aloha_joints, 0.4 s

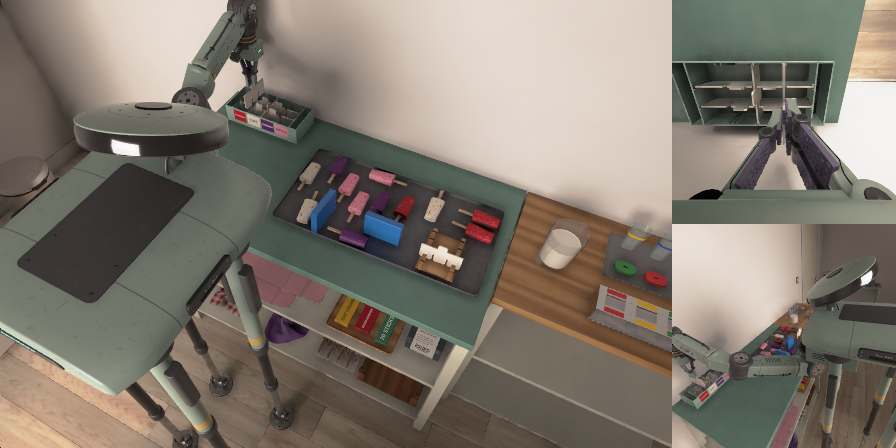R joints -51 107 81 47 -97 -108 2, 807 290 155, -1 0 -100, 0 100 0, 2. Torso joints 618. Base. Camera -288 -557 1124, 55 26 -79, 45 -89 2
[-0.892, 1.870, 1.422, 0.820, -1.697, -1.886, 0.032, 0.02, 0.618, 0.000, 0.000, 0.000]

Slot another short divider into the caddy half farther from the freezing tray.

[-0.910, 1.856, 1.417, 0.861, -1.692, -1.868, 0.003, 0.00, 0.618, 0.000, 0.000, 0.000]
